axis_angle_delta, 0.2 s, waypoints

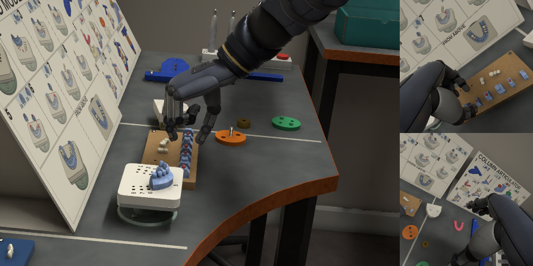R 439 49 311, 0 0 -100, 100 0 0, 96, tips 15 -12 123, 21 106 124, 4 106 125, -13 107 122, -28 104 102. L 514 270 62, 2 1 -100, -99 -14 -2, 14, tips 15 -26 124, 15 -68 125, 7 -43 74, -10 -40 66, -21 -39 59. Camera 361 1225 472, 13 -91 -39, -98 -17 9

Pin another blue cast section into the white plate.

right position: -0.1 0.0 0.0; rotation: 0.83 -0.53 0.20 0.1
left position: 0.0 0.1 -0.6; rotation: -0.59 -0.80 0.12 0.3; gripper: 1.4; thumb: 0.0 0.0 0.0; index: 0.0 0.0 0.0; middle: 0.0 0.0 0.0; ring: 0.0 0.0 0.0; little: 0.0 0.0 -0.1
